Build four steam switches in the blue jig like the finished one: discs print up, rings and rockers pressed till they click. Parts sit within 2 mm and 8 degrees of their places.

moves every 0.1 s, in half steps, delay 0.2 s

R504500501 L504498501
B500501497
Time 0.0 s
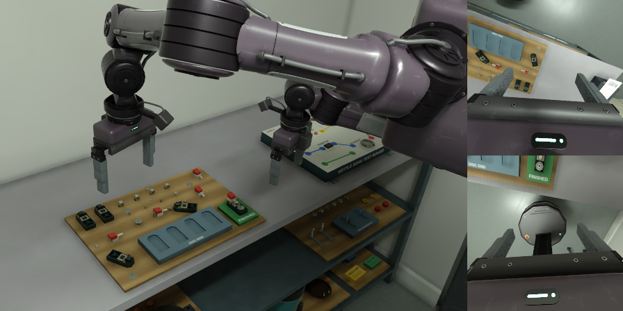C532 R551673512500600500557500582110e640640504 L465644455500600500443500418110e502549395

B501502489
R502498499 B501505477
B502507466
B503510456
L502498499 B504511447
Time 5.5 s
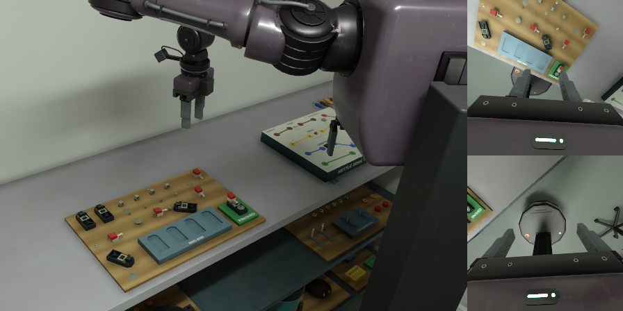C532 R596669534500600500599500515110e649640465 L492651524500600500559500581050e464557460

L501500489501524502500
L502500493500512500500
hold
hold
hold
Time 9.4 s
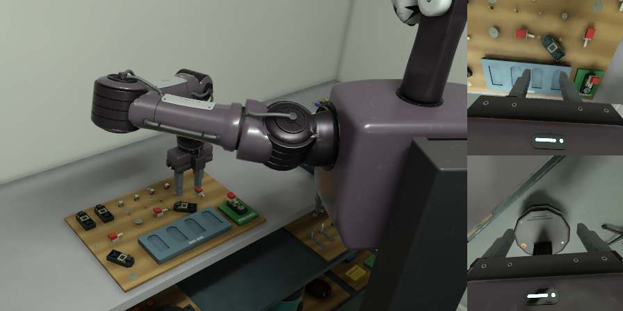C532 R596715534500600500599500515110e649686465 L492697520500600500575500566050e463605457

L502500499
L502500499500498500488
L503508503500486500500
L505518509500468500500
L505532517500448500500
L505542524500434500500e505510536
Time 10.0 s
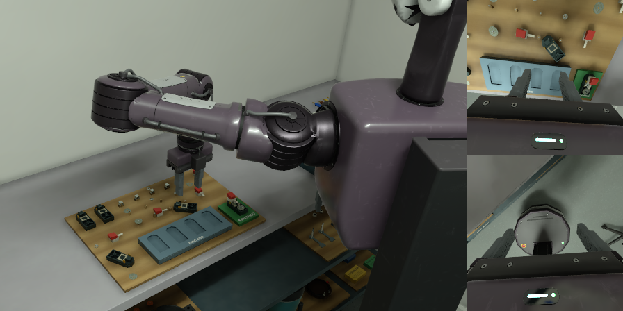C532 R596715534500600500599500515110e649686465 L492699521500600500570500572039e463605459

L506546525501430502500
L506544521501432502500
L507532517500448500500
L505520511502466499500
L504510505502480499500
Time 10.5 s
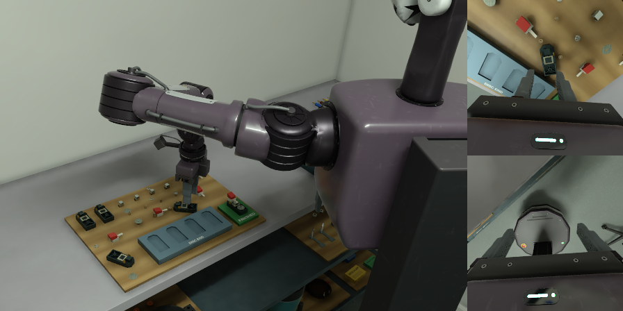C532 R596715534500600500599500515110e649686465 L493710527500600499517501599038e465608469

L502506499500490500500
hold
R502500499
hold
hold
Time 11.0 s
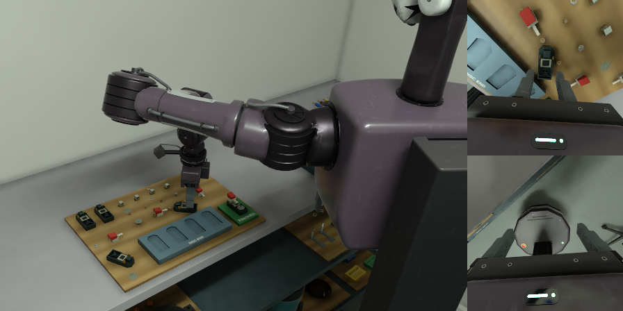C532 R596715534500600500599500515110e649686465 L493713529500600500504500600038e466608470

L501508498
L504518499501498502500
L504524499
L501522498e500516506
L501514498e498514501
L501506498
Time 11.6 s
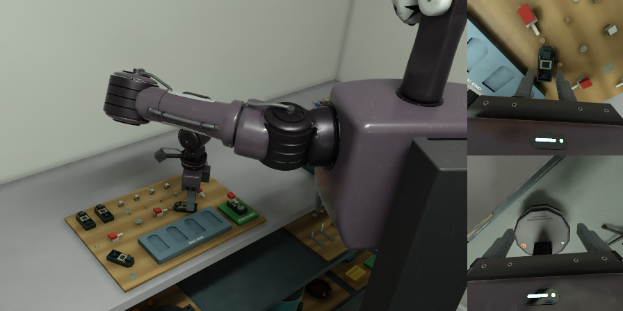C532 R596715534500600500599500515110e649686465 L493717529500600500503500600038e466611471

hold
hold
L502498499500500500487
hold
hold
hold
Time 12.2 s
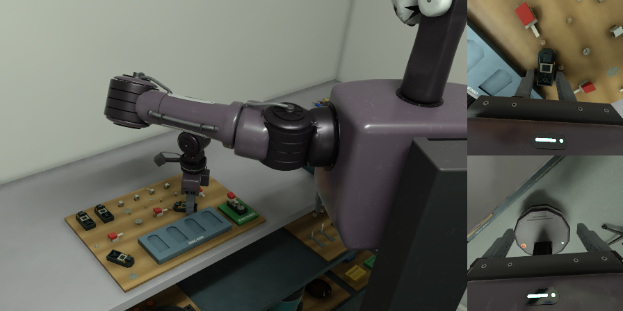C532 R596715534500600500599500515110e649687465 L493719529500600500503500600038e466611471

hold
hold
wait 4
L504470499500500500496
L505448496500502500500
L513462488500516500500
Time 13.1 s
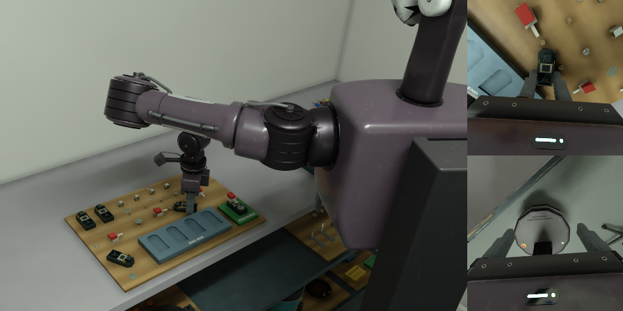C532 R596715534500600500599500515110e649687465 L493718528500600500503500600028e466611471

L526488475500534500500
L539500465500554500500
L549502456500570500500
L552502453500574500500
L551504453500568500500e501496504
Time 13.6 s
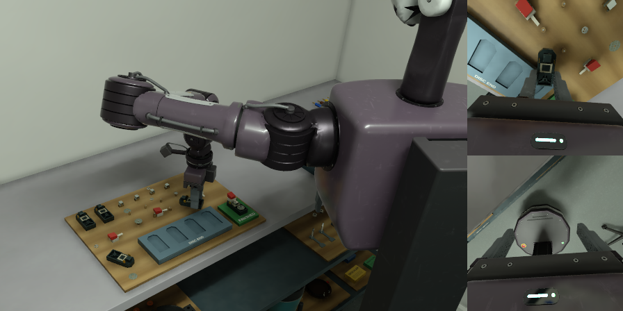C532 R596715534500600500599500515110e649687465 L500712523500600500534500594028e465610467

L538504466500550500500
L525502480500532500500
L513502488500518500500
L506500494500508500500
hold
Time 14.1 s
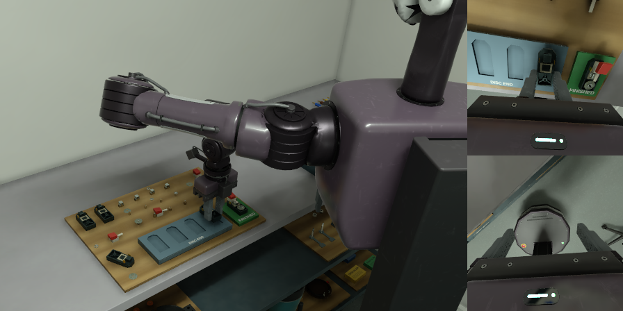C532 R596715534500600500599500515110e649686465 L510713514500600500574500567028e465610467

hold
hold
L503506497
L503512497
L501510498
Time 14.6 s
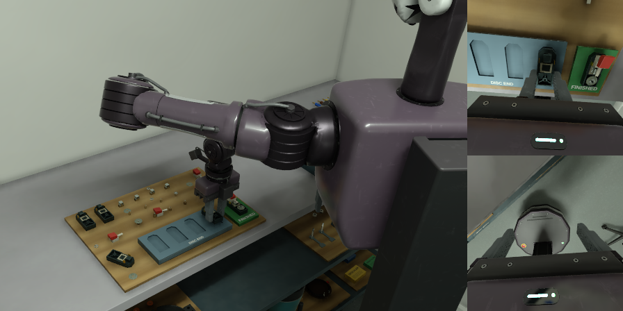C532 R596715534500600500599500515110e649686465 L510714514500600500576500566028e465610467

L502506499
hold
hold
L502500499500502500510
L502500499501502502509
hold
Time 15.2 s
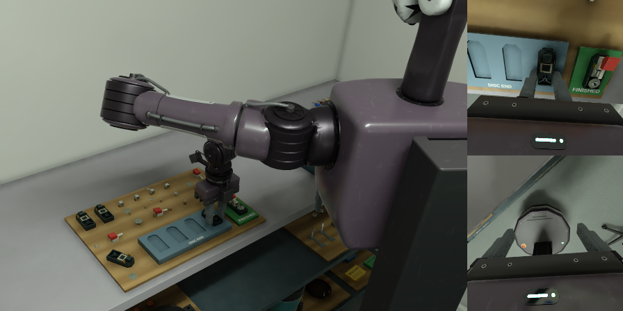C532 R596715534500600500599500515110e649686465 L510716514500600500576500565028e465611468

L502500499500498500500
hold
L501498498
hold
hold
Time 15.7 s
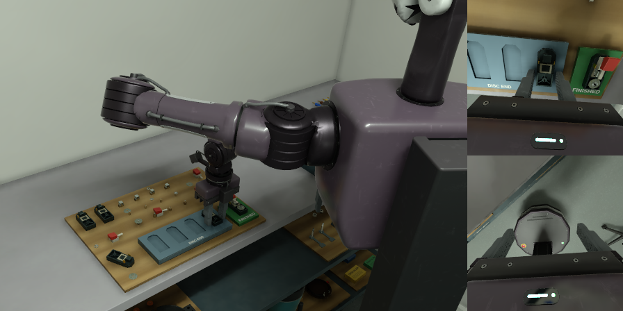C532 R596715534500600500599500515110e649686465 L510716514499600500576500565037e465611468

hold
L502472499
L498450499
L479462498
L452486500500502500500
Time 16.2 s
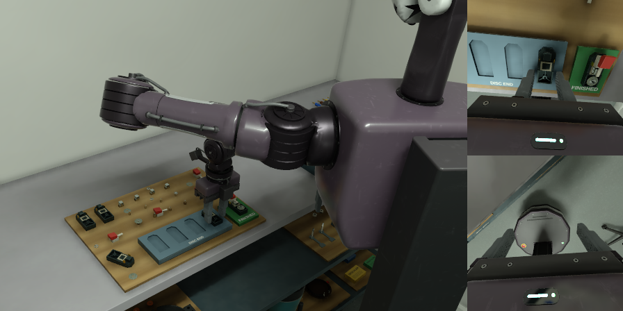C532 R596715534500600500599500515110e649686465 L510710514500600500576500565037e464609466

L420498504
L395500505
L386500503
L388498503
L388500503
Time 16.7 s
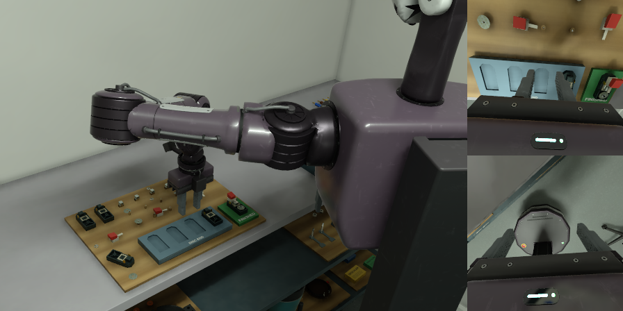C532 R596715534500600500599500515110e649686465 L487709515500600500576500565037e463611451

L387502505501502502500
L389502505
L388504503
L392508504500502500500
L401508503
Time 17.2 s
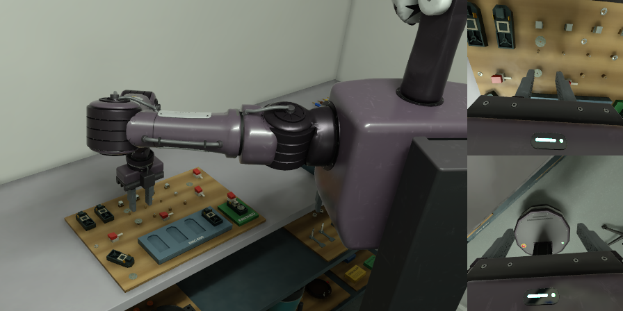C532 R596715534500600500599500515110e649686465 L455710516500600500577500564037e463612448

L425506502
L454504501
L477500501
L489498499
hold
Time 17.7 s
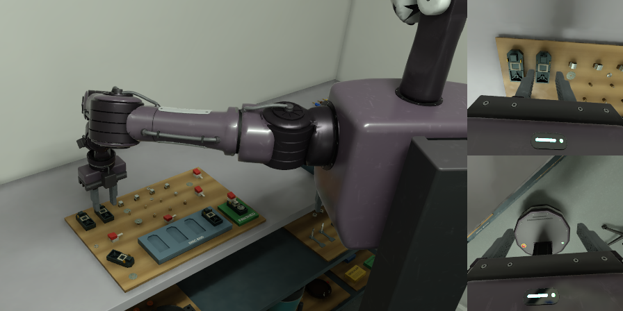C532 R596715534500600500599500515110e649686465 L437712516500600500577500563037e463612454

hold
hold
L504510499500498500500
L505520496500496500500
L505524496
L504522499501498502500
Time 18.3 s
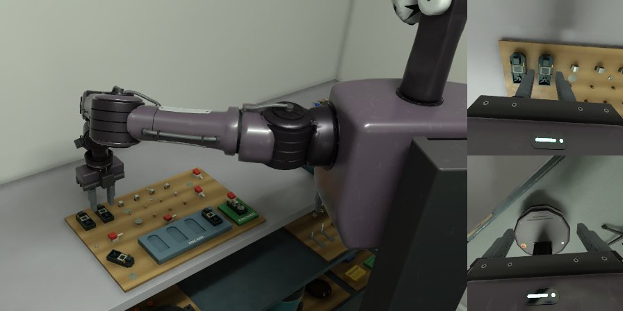C532 R596715534500600500599500515110e649686465 L436714516500600500577500564037e463612455

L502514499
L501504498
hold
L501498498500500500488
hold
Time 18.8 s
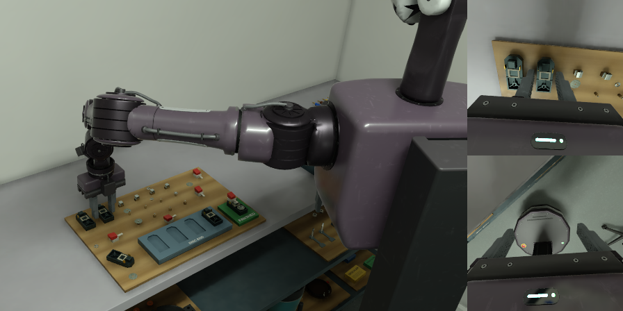C532 R596715534500600500599500515110e649686465 L437719516500600500576500565037e463613456

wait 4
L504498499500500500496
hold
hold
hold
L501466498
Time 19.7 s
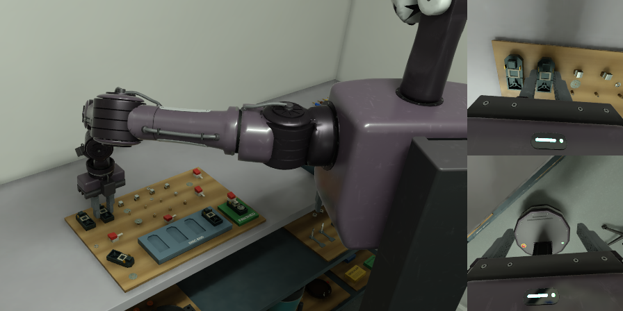C532 R596715534500600500599500515110e649686465 L437719516500600500576500565028e463613456

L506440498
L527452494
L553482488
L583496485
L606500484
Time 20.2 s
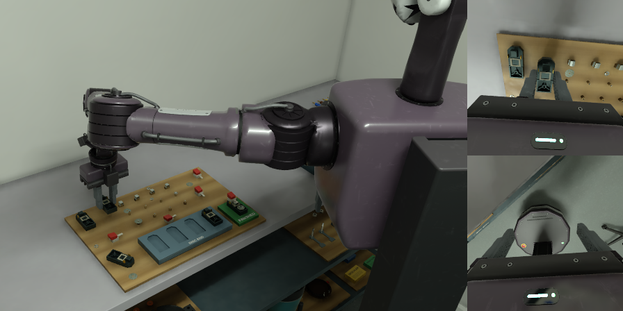C532 R596715534500600500599500515110e649686465 L442710515500600500576500565028e463612450

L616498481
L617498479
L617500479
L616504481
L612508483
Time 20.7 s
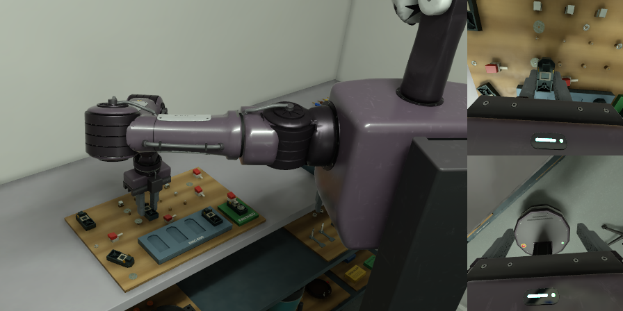C532 R596715534500600500599500515110e649686465 L473710511499600500576501565028e463613444

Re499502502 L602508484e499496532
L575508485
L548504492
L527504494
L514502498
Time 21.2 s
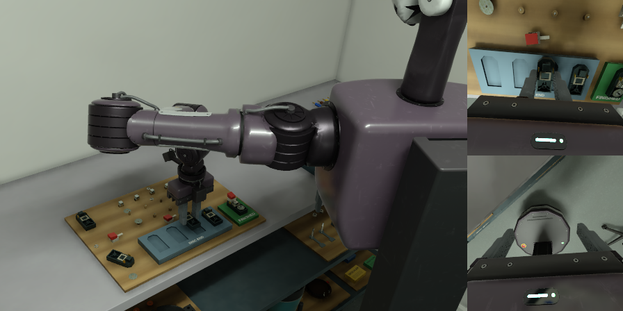C532 R596715534500600500599500515110e649686465 L496713508499600500576501565028e463612450

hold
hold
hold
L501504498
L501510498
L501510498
